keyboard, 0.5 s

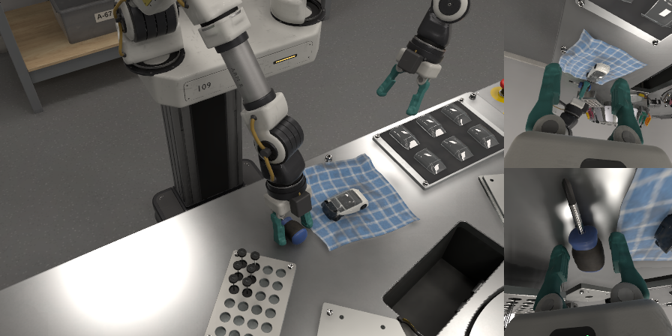R 76 768 543, 17 96 -22, 80 0 60, 48. L 285 653 769, -37 88 -30, 63 0 -78, 59. Camera 788, 0 74 67, 100 0 0

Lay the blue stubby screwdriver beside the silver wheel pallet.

R> a5 r35 w2
